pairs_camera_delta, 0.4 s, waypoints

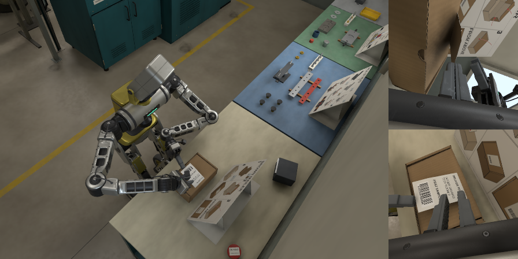R -23 255 1390, 52 6 85, 61 67 -42, 16. L -62 200 1483, 48 82 -31, 22 -45 -87, 0. Base. Camera 1444, 6 -57 -82

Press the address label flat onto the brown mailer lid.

R: position x=+36 y=+1 z=+57 rotation rx=-3.3 ry=-3.4 rz=+2.5 | L: position x=-5 y=+6 z=+16 rotation rx=+0.1 ry=+0.0 rz=+0.1 | base forward=+0 left=+0 turn_left=+0.0
